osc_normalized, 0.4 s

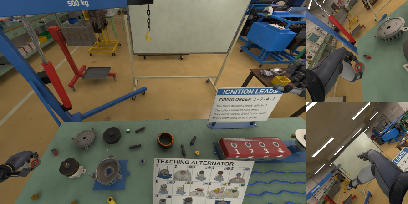R 419 -406 1401, 77 63 6, 60 -76 25, 96, tips 15 -12 123, 21 106 124, 4 106 125, -13 107 122, -28 104 102. L 369 617 918, 12 12 -99, -98 -17 -14, 22, tips 15 -20 124, 16 -69 125, 6 -45 63, -10 -43 56, -22 -42 51. Base. Camera 131 -2 1603, 69 -2 -72, -3 -100 0

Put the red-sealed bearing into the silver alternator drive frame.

[0.000, 0.000, 0.000, 0.000, 0.000, 0.000, -1.00, 0.000, 0.000, 0.000, 0.000, 0.000, 0.000, 0.000, 0.000, 0.000, 0.000, 0.000, 0.000, 0.000, 0.000, 0.000, 0.185, -0.365, 0.332, 0.148, -0.193, 0.083, 0.86, 0.000, 0.000, 0.000, 0.000, 0.000, 0.000, 0.000, 0.000, 0.000, 0.000, 0.000, 0.000, 0.000, 0.000, 0.000, 0.000, 0.000, 0.000]
